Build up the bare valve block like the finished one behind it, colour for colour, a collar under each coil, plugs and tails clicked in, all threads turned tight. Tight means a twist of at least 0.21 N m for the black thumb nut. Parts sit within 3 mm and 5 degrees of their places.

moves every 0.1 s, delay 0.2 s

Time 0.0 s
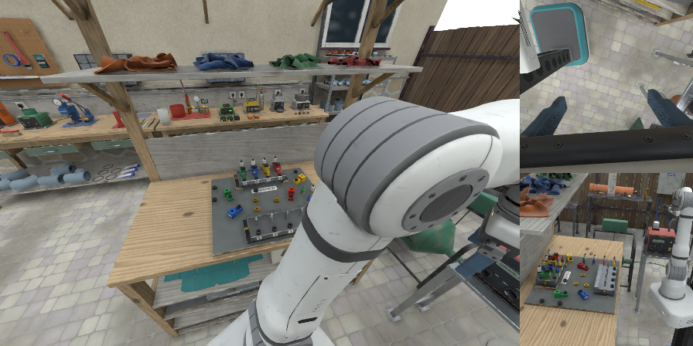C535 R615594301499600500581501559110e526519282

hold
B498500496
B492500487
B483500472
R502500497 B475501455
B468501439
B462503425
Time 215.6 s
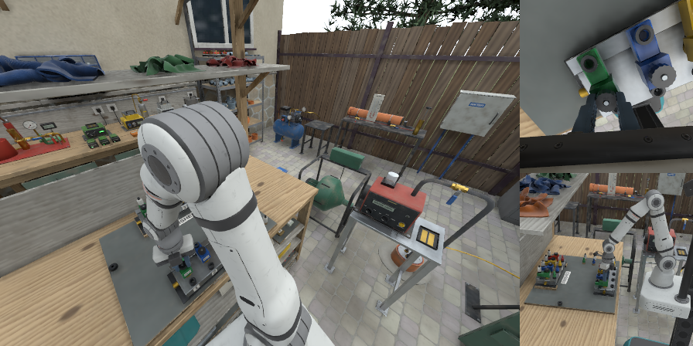C535 R433655327501600499598499520025e481523296

R500500503501560500500
R500500503501546500500
R500500503501531500500
R501500503501522500500
R501500503501520500500
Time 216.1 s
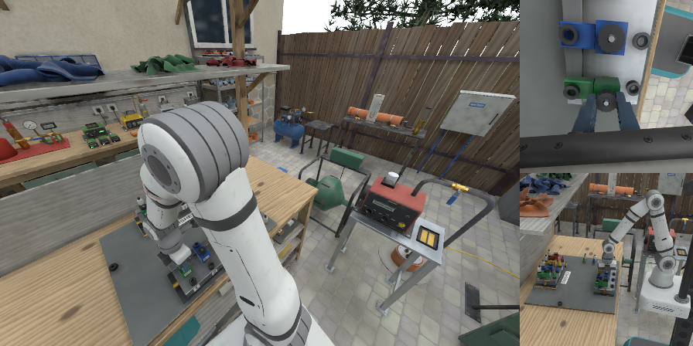C535 R432655327500600499579499439025e481523296

R501500503501521500500
R501500503501524500500
R501500503501537500500
R501500503501552500500
R501500502501560500500
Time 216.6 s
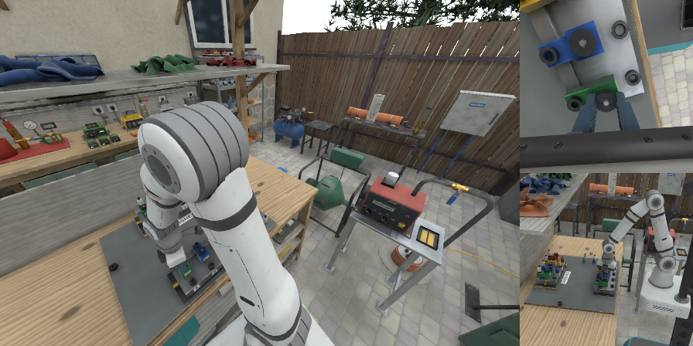C535 R432655327500600499539499408025e481523296

R501500502501558500510
R501500502501538500500
hold
hold
R500500499500496500500
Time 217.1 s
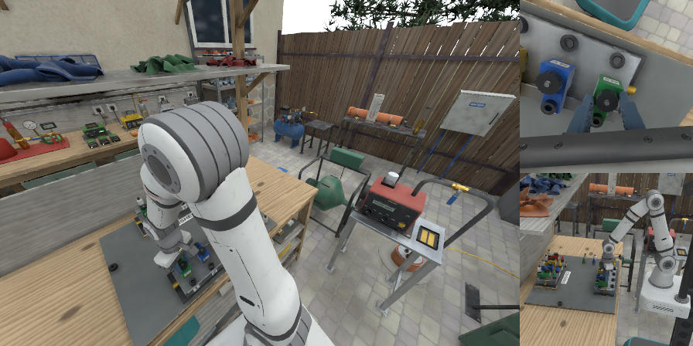C535 R432655327500600500464500407035e481523296

R500500499500476500500
R500500500500454499500
R500499500500442499500
R500500500500440500500
R500500500500440500500
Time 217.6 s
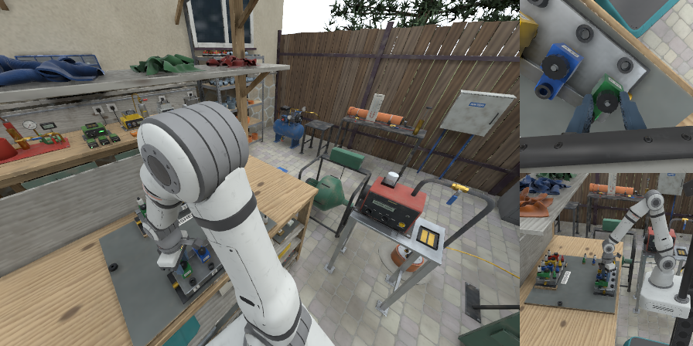C535 R432655327501600500518500402035e481523296

R501500500500440500500
R500500500500439500500
R500500500500439500500
R500499500500440499500
R500499500500440499500
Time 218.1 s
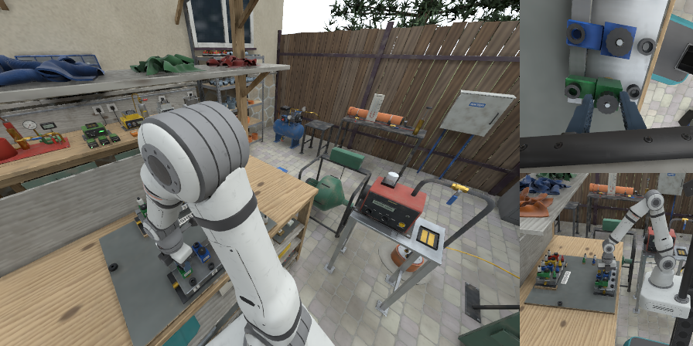C535 R432655327500600500595500470035e481523296

R500500500500440500500
R500500500500440500500
R500500500500440500500
R500500500500440500500
R501500500500440500500
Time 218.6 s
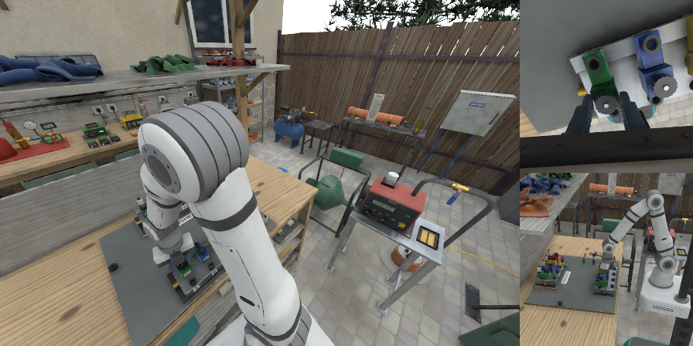C535 R432655327500600500571500570035e481523296

R501500500500443499484
R500500500500463499500
hold
hold
R500500502501500501500
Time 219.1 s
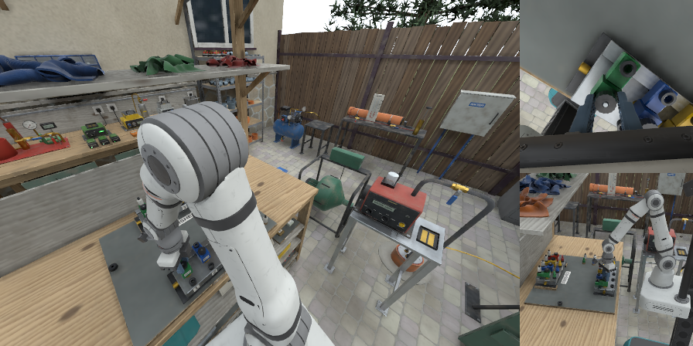C535 R433655327501600499504501600027e480523296

hold
R500500502500501500491
R500500502500501500500
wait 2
R500500502501519500500
R500500502501539500500
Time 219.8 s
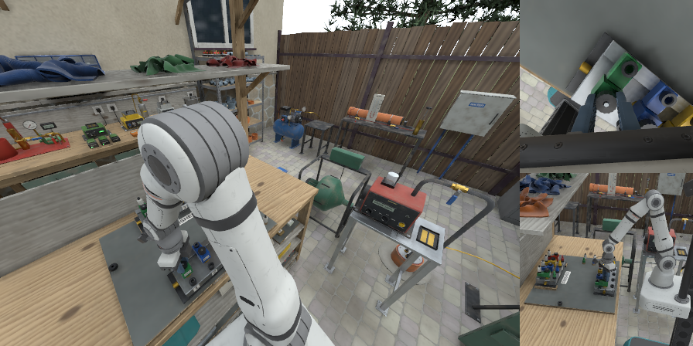C535 R433655327501600500503500600026e481523296

R499500502500548500500
R499500502500549500500
R499500502501549500500
R499500502501549501500
R500500502501549501500
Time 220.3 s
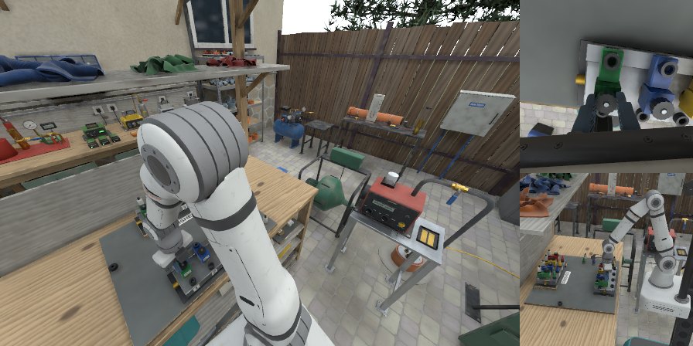C535 R433655327501600499559500581026e480523296

R500500501500547501500
R500500500500540500500
R500500500500532500500
R500500500500528500500
R500500500500527500500
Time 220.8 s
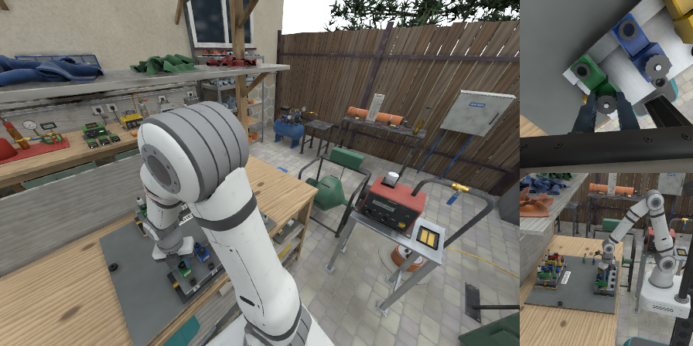C535 R432655327501600500599499512025e481523296

R499500500500527500500
R499500500500526500500
R499500500500526500500
R499500500500527500500
R499500500500527500500
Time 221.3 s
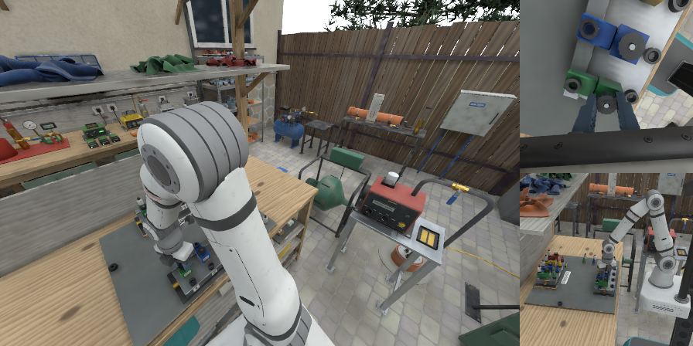C535 R433655327501600500592499460025e480523296

R499500500500527500500
R499500500500527500500
R499500501500526501500
R500500500500499500500
hold
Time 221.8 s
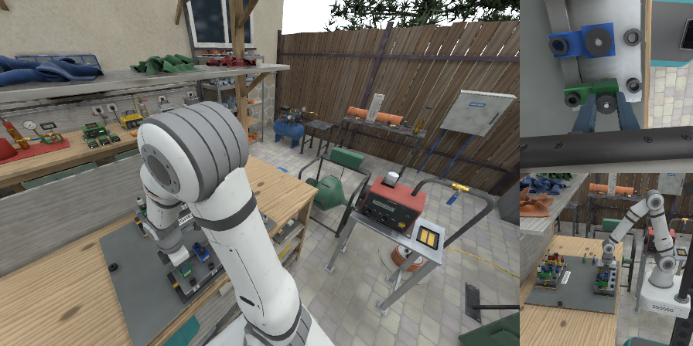C535 R433655327501600500567499425025e480523296

hold
R500500500500499500504
hold
R500500500500499500512
hold
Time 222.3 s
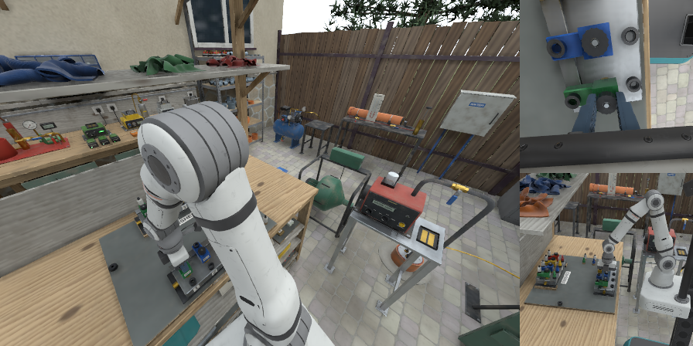C535 R433655327501600500566499425025e481523296

hold
R500493500
R500485500
R497481500500498500500
R493483500500495500507
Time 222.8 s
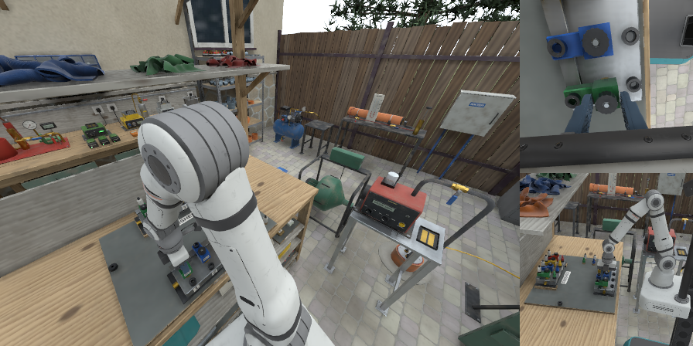C535 R433654327501600500567499426037e481523295

R480489502500488500500
R467494503500481500500
R455500505500474500500
R449505505500469500500
R445509505500466500500
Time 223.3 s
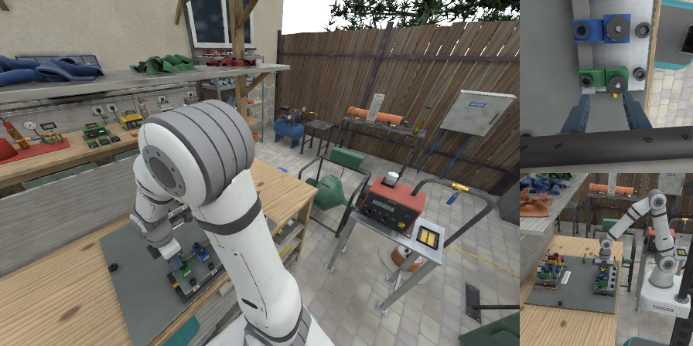C535 R423647328501600500581499441044e478524295

R445511505500466500500
R445512506500467500500
R446513506500467501500
R446515505500467501500
R446516505500467501500
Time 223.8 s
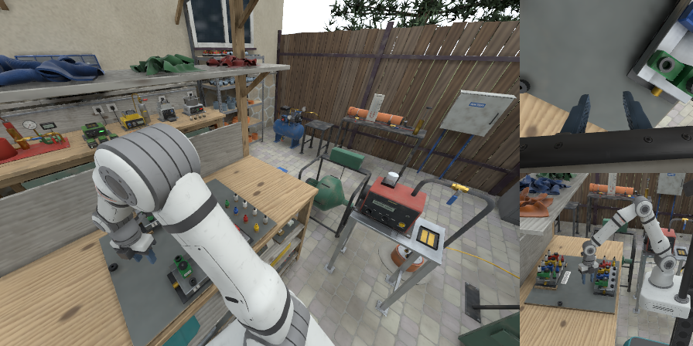C535 R394652331502600500600499497044e457535301

R447518505500468501500
R448519505500469501500
R452521505500471500500
R457522505500473500500
R468521503500480501500
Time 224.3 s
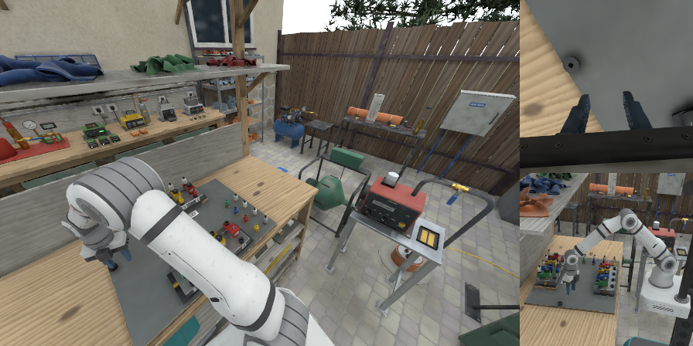C535 R367661334501600500585499553044e437554306

R481517502500489501500
R492510501500495501500
hold
hold
hold
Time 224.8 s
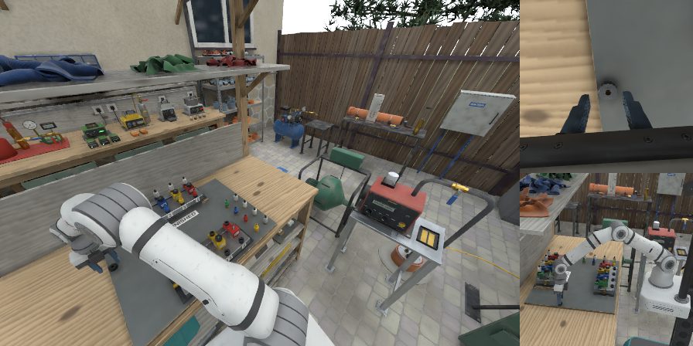C535 R355670335501600500569500573044e430564307

hold
R501507501
R501514503
R501517503
R500514501
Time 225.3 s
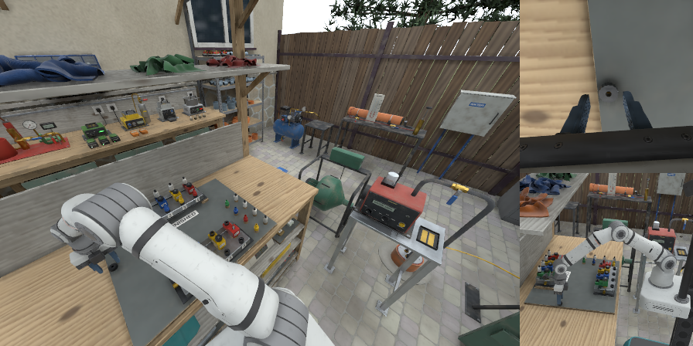C535 R355672336500600500569500573044e429565308

R501508499
hold
hold
R500499500500500500473
hold
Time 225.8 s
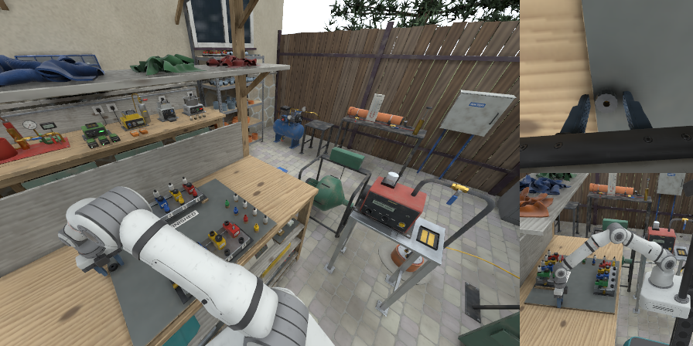C535 R355677336500600500569500573044e428567308

hold
hold
hold
hold
R500499500
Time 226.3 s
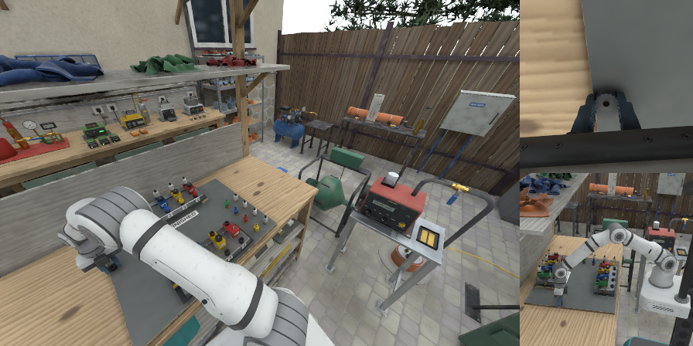C535 R355677336500600500569500573027e428567308

R501493501
R504486501501498500500
R514482504501492500500
R525482506500485500500
R537481511500477500500
R546480512500472500500
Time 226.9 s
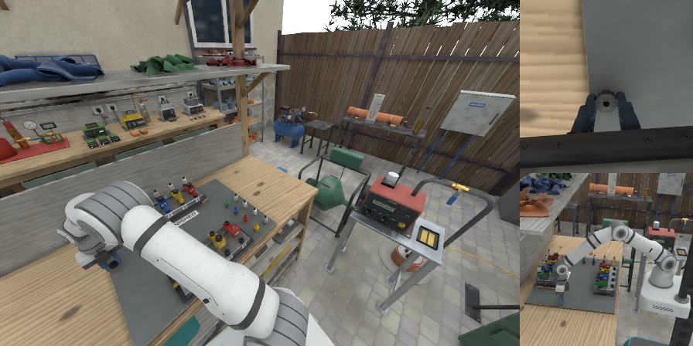C535 R359671337500600501563499578027e431563308

R551481513500470499500
R552482514500469499500
R552484514500468499500
R552485514500468499500
R553486514500468499500
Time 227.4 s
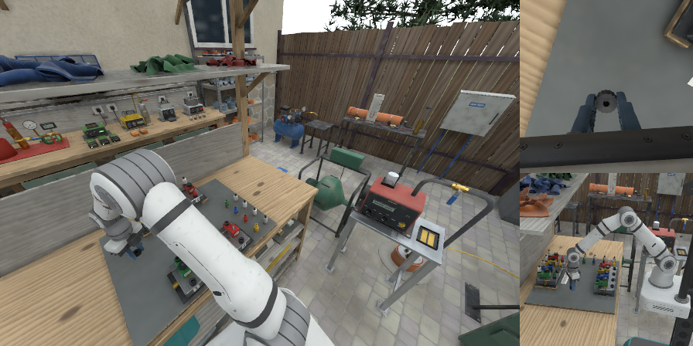C535 R383662344500600500517500599027e446546310

R552487515500468499500
R552487515501467499500
R552488514501467499500
R553488514500467500500
R553489515500468499500
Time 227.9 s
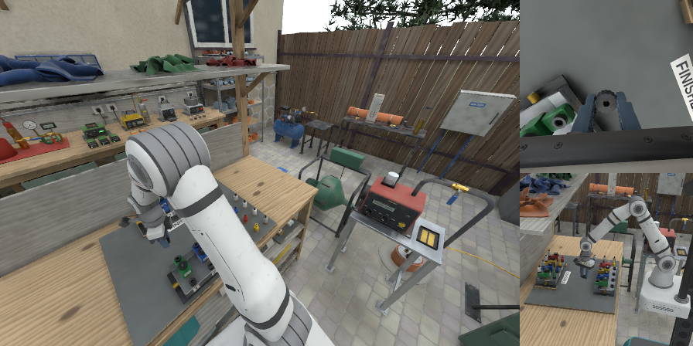C535 R413654352500600500454500589027e467532310

R553489515500468499500
R553490514501467499500
R553491515501467499500
R553492515500467499500
R553493515500467499500
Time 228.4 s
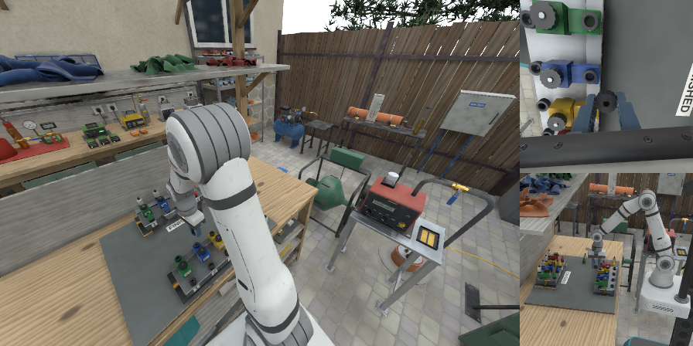C535 R441649359500600500413500549027e484525307

R553494515500467499500
R549497513500469499500
R542500512500473499500
R530504509500481500500
R518506506500489500500
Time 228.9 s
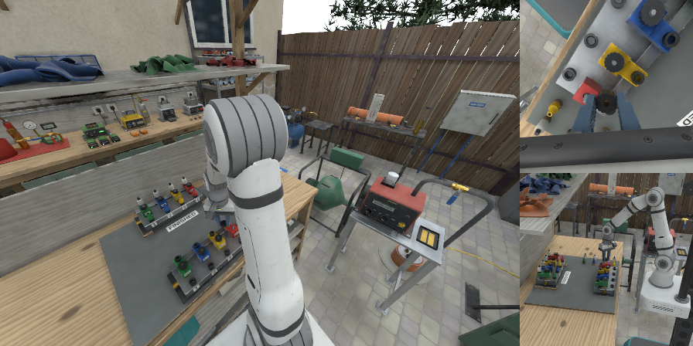C535 R465647365500600500400500500027e494523306

R508505502
hold
R500500500501500500500
hold
hold
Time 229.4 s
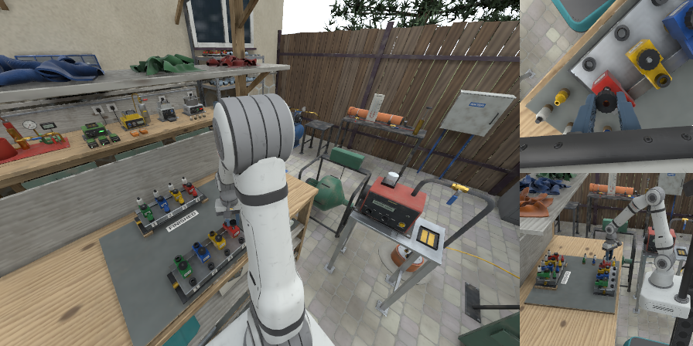C535 R472649367500600500401500486027e496523307

R499504500
R499508500
R499511500
R500510501
R500509501
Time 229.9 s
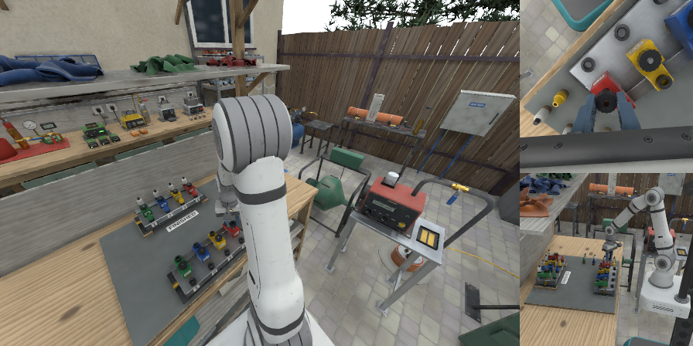C535 R471651367500600500401500486027e495524309

R500508500
hold
hold
R500502500500525500500
R500502500500550500500
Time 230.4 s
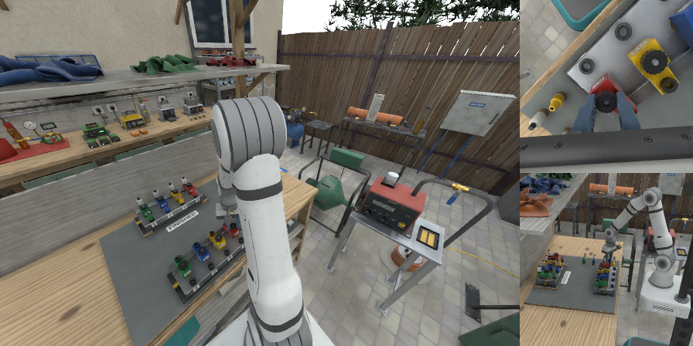C535 R471654367500600500401500486027e494524312

R500502500500561500500
R500502500500562500500
R500502500500563501500
R500502500500563501500
R500502500500563501500
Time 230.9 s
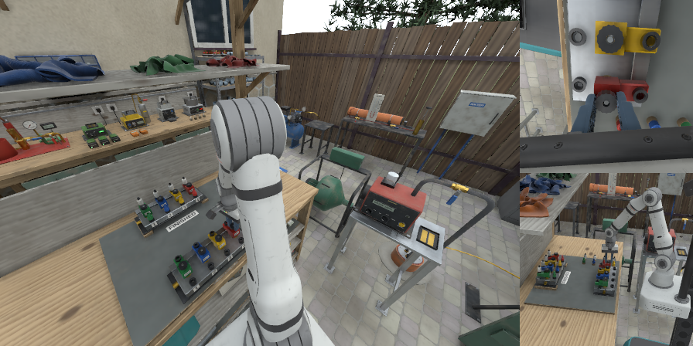C535 R472654367500600500434500575027e494525312

R500502500500563501500
R500502500500564500500
R500502500501564500500
R500502500501563501500
R500502500501563501500
